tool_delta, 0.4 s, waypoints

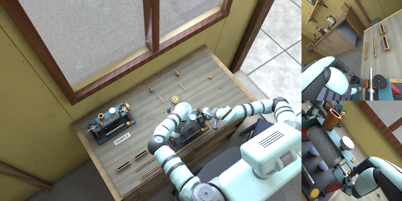R 280 1458 593, 0 100 0, -71 0 71, 11, tips 14 23 104, 13 55 106, 5 38 52. L 98 1458 473, -1 100 0, 27 0 96, 10, tips 11 -24 104, 13 -56 106, 5 -38 53. Base. Camera 1609, -2 90 44, 100 3 0

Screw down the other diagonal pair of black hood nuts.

R500499500500500420505t500497500i501504500m500500500 L499500500500499420507t500505500i500496500m500501504 B500500500
